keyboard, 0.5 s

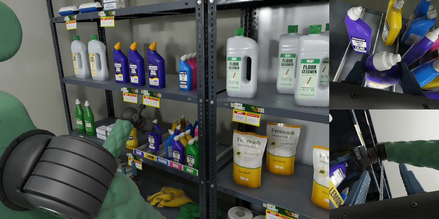R -213 643 1187, 0 -100 0, -64 0 -77, 55. L -81 512 1305, 49 63 60, 77 0 -63, 54. Base. Camera 642, -2 29 96, 100 6 0

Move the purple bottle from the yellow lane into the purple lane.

L> a19 r1 w58 x10
